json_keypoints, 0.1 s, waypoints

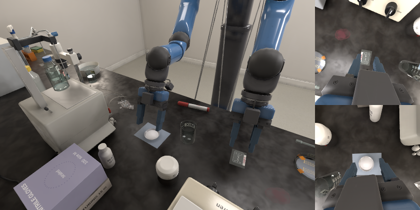R 780 13 52, 43 6 -90, 14 -99 0, 68. L 709 300 65, 38 7 -92, 17 -99 0, 38. Camera 1088 324 461, -60 -52 -60, -61 79 -7
{"right": {"points": [728.3, 5.2, 159.8, 773.6, 56.6, 51.9, 786.4, -30.6, 51.7]}, "left": {"points": [663.2, 291.3, 175.9, 714.1, 271.0, 65.2, 704.0, 328.6, 65.4]}}

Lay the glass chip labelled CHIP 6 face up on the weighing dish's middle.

{"right": {"points": [724.0, -31.6, 215.9, 769.0, 19.7, 107.8, 781.8, -67.5, 107.6]}, "left": {"points": [662.9, 291.3, 176.5, 713.9, 270.7, 65.9, 704.2, 328.4, 66.1]}}
